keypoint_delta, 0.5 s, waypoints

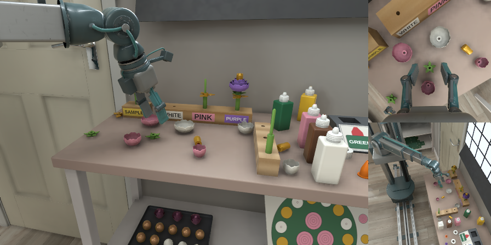R -79 213 574, 24 94 24, 71 0 -71, 52. Base. Camera 1077, -1 38 92, 100 1 0

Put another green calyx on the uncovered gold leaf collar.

R498545500503500501501500499 B500500500
